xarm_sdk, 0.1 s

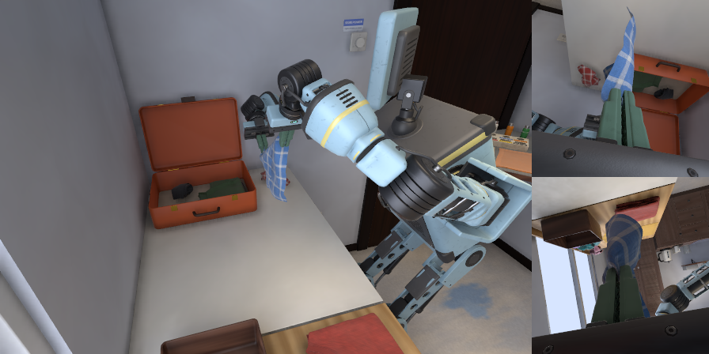R 508 -206 327, 2 87 -49, -100 2 -1, 2. L 506 12 450, 0 -50 -87, 100 0 0, 2. Base. Camera 734 720 773, -21 -84 -50, -97 26 -3
right.set_servo_cartesian([507.9, -206.3, 327.3, -179.4, 60.9, -90.4])
right.set_gripper_position(16)
left.set_servo_cartesian([505.6, 12.0, 450.0, 179.9, 29.9, 90.0])
left.set_gripper_position(14)
base.move(0.0, 0.0, 0.0)

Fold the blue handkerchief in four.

right.set_servo_cartesian([507.6, -204.1, 319.2, -179.7, 62.1, -90.0])
right.set_gripper_position(3)
left.set_servo_cartesian([505.4, 5.6, 460.0, 179.7, 28.5, 89.3])
left.set_gripper_position(2)
base.move(0.1, -0.1, 0.0)
